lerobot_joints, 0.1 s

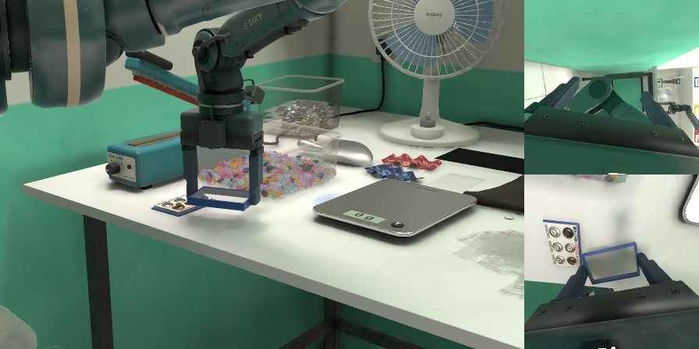R joints 51 114 -75 133 -93 65 61, 226 -440 793, 0 0 -100, -63 -78 1, 88. L joints -10 46 -102 46 64 95 57, 78 343 513, 80 -57 -18, -8 -41 91, 110. Torso joints 284. Base. Camera -788 -144 1125, 91 -32 -28, -33 -94 0
{"right_j1.pos": 51.1, "right_j2.pos": 114.1, "right_j3.pos": -74.9, "right_j4.pos": 132.8, "right_j5.pos": -93.3, "right_j6.pos": 64.7, "right_j7.pos": 60.7, "right_grip.pos": 80, "left_j1.pos": -9.9, "left_j2.pos": 46.3, "left_j3.pos": -102.4, "left_j4.pos": 46.5, "left_j5.pos": 63.6, "left_j6.pos": 95.3, "left_j7.pos": 57.3, "left_grip.pos": 100, "t1.pos": 284.0, "forward.pos": 0.0, "left.pos": 0.0, "turn_left.pos": 0.0}

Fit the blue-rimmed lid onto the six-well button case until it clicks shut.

{"right_j1.pos": 50.7, "right_j2.pos": 111.7, "right_j3.pos": -73.2, "right_j4.pos": 132.2, "right_j5.pos": -93.7, "right_j6.pos": 65.9, "right_j7.pos": 53.0, "right_grip.pos": 71, "left_j1.pos": -9.9, "left_j2.pos": 46.3, "left_j3.pos": -102.4, "left_j4.pos": 46.5, "left_j5.pos": 63.6, "left_j6.pos": 95.3, "left_j7.pos": 57.3, "left_grip.pos": 100, "t1.pos": 284.0, "forward.pos": 0.0, "left.pos": 0.0, "turn_left.pos": 0.0}
